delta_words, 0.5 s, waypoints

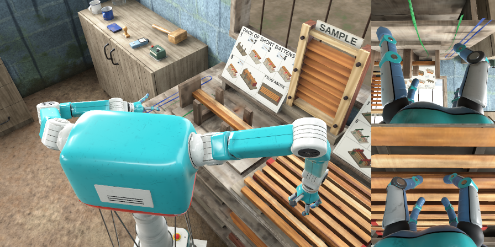R 393 1190 695, 0 100 0, 13 0 99, 57, tips 0 -35 123, 35 0 123, 0 35 123, -35 0 123. L -252 1162 1240, 61 64 47, -79 54 30, 100, tips 0 57 123, 90 0 114, 0 -57 123, -90 0 114. Base. Camera 2093, -4 71 70, 100 6 0

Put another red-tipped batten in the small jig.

R left 1 down 33 near 5 tipaway 0 open 1t500500500i500500500m500501500r500500500 L right 0 close 1t500500500i504500496m500500500r496500497 B500500500
